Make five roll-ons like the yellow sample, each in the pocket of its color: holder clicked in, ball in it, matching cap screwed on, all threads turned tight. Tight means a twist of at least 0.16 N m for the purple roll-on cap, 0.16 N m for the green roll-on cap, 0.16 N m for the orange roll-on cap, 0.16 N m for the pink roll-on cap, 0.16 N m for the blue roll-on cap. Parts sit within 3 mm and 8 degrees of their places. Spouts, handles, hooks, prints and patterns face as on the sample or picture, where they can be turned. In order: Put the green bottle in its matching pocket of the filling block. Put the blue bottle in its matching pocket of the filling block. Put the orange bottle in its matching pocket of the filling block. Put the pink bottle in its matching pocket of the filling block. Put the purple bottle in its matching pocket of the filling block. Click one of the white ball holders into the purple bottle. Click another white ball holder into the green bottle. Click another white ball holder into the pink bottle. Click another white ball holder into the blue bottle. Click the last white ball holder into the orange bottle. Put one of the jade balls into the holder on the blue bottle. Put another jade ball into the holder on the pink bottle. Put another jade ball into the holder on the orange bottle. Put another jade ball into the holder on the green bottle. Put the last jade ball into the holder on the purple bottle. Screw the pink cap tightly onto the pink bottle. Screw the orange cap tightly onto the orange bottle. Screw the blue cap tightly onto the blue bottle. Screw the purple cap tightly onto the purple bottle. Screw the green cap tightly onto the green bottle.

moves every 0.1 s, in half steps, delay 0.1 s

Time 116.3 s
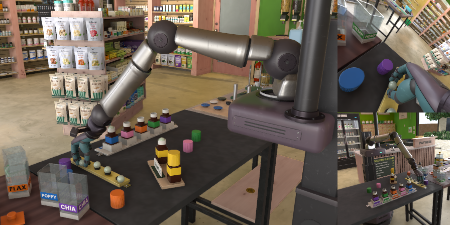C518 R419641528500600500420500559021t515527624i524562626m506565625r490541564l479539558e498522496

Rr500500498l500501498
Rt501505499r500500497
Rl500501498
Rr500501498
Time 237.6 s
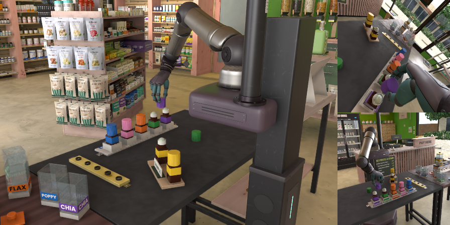C518 R493607634499600500446500416036t515521624i524572625m506571625r490542556l478542551e521508585

R528512528500482500500
hold
hold
R501498498
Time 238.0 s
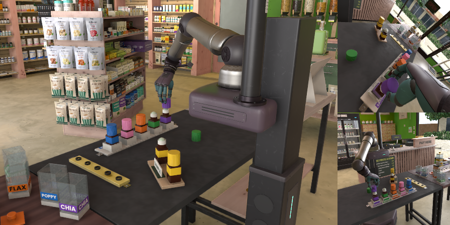C518 R497610639499600500454499411036t515521624i524572625m506571625r490542556l478542551e524518590

hold
hold
hold
R500498497
R498498496
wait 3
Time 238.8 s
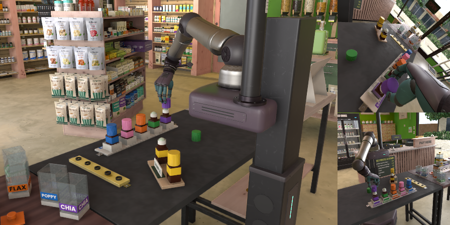C518 R497610639500600500455500411036t515521624i524572625m506571625r490542556l478542551e523518590

R498514496e505510504
R497528495
R497540495
R497542497
R500536497
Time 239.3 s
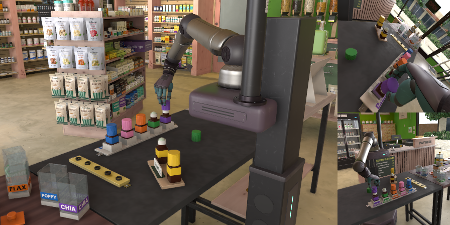C518 R496613639500600500455500411036t515521624i524572625m506571625r490542556l478542551e524520590

R501528498
R501514498
hold
hold
